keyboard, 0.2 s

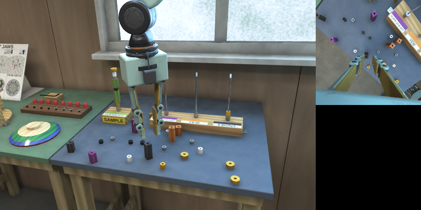R -47 409 738, 2 100 1, 94 -2 35, 34. Base. Camera 515, -2 41 91, 100 5 0

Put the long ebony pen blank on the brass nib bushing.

> a6 s2 q1
